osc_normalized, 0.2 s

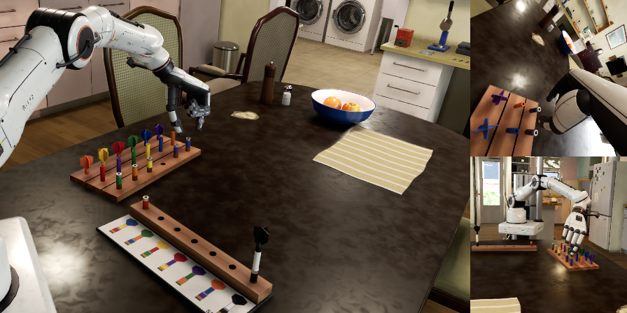R 698 510 97, 4 -26 -96, 99 17 0, 26, tips 21 33 177, 21 100 178, 9 62 105, -14 57 94, -30 55 85. Camera 102 -638 659, 50 74 -45, 85 -51 11

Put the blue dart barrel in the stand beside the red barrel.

[0.000, 0.000, 0.000, 0.000, 0.000, 0.000, 0.62, 0.000, 0.000, 0.000, 0.000, 0.000, 0.000, 0.000, 0.000, 0.000, 0.000, 0.000, 0.000, 0.000, 0.000, 0.000]
